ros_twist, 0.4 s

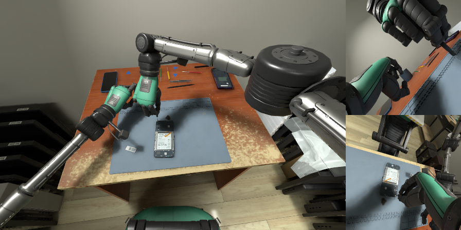R 480 61 846, 14 -13 -98, -93 33 -17, 0, tips 16 37 124, 21 50 122, 4 48 119, -9 33 67, -19 34 62. L 578 161 825, 73 -24 -63, -54 37 -76, 10, tips 17 -29 107, 18 -65 108, 7 -44 74, -10 -41 65, -21 -40 59. Base. Head 0 44. Camera 148 0 1258, 60 0 -80, 0 -100 0

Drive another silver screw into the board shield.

right_twist: {linear: {x: 0.001, y: 0.000, z: -0.003}, angular: {x: 0.00, y: 0.00, z: 0.00}}
right_gripper: {position: 0.000}
right_thumb: {thumb_x: 0.000, thumb_y: 0.000, thumb_z: 0.000}
right_index: {index_x: 0.000, index_y: 0.000, index_z: 0.000}
right_middle: {middle_x: 0.000, middle_y: 0.000, middle_z: 0.000}
right_ring: {ring_x: 0.000, ring_y: 0.000, ring_z: 0.000}
right_little: {little_x: 0.000, little_y: 0.000, little_z: 0.000}
left_twist: {linear: {x: 0.000, y: 0.000, z: 0.000}, angular: {x: 0.00, y: 0.00, z: 0.00}}
left_gripper: {position: 0.010}
left_thumb: {thumb_x: 0.000, thumb_y: 0.000, thumb_z: 0.000}
left_index: {index_x: 0.000, index_y: 0.000, index_z: 0.000}
left_middle: {middle_x: 0.000, middle_y: 0.000, middle_z: 0.000}
left_ring: {ring_x: 0.000, ring_y: 0.000, ring_z: 0.000}
left_little: {little_x: 0.000, little_y: 0.000, little_z: 0.000}
cmd_vel: {linear: {x: 0.000, y: 0.000}, angular: {z: 0.000}}
head: {pan: 0.00, tilt: 0.00}
